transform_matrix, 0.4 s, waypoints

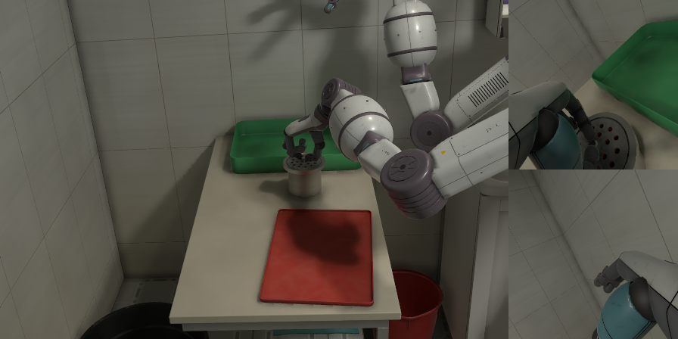R 703 -336 537, 74 52 -42, 66 -70 28, 119, tips 21 -14 152, 30 130 154, 6 130 155. L 731 -175 100, 4 -1 -100, -98 18 -4, 1, tips 23 -42 133, 28 -71 135, 9 -56 78. Camera 479 1485 947, 21 -86 -46, -98 -20 -7
right matrix: 0.150 0.657 0.739 0.703 0.484 -0.701 0.524 -0.336 0.862 0.279 -0.422 0.537; gripper: 0.119; thumb: 0.021 -0.014 0.152; index: 0.030 0.130 0.154; middle: 0.006 0.130 0.155
left matrix: -0.183 -0.983 0.036 0.731 -0.983 0.183 -0.006 -0.175 0.000 -0.037 -0.999 0.100; gripper: 0.001; thumb: 0.023 -0.042 0.133; index: 0.028 -0.071 0.135; middle: 0.009 -0.056 0.078

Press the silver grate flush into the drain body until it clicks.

right matrix: 0.151 0.657 0.738 0.704 0.484 -0.700 0.525 -0.336 0.862 0.278 -0.424 0.536
left matrix: -0.182 -0.983 0.035 0.731 -0.983 0.182 -0.006 -0.174 0.000 -0.035 -0.999 0.100; gripper: 0.004; thumb: 0.024 -0.039 0.133; index: 0.028 -0.073 0.135
